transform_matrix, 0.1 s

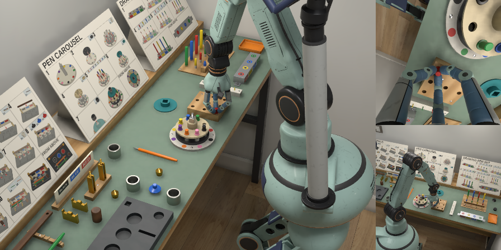R 261 -231 46, 0 0 -100, 98 -20 0, 8, tips 0 -13 146, 10 6 146, -10 5 147. Base. Camera -34 1311 1187, 20 -77 -61, -97 -25 0
matrix: 0.196 0.981 -0.003 0.261 0.981 -0.196 0.000 -0.231 0.000 -0.003 -1.000 0.046; gripper: 0.008; thumb: 0.000 -0.013 0.146; index: 0.010 0.006 0.146; middle: -0.010 0.005 0.147
base: 0.000 0.000 0.000

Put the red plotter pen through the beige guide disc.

gripper: 0.000; thumb: 0.000 -0.008 0.144; index: 0.004 0.002 0.142; middle: -0.002 0.001 0.143
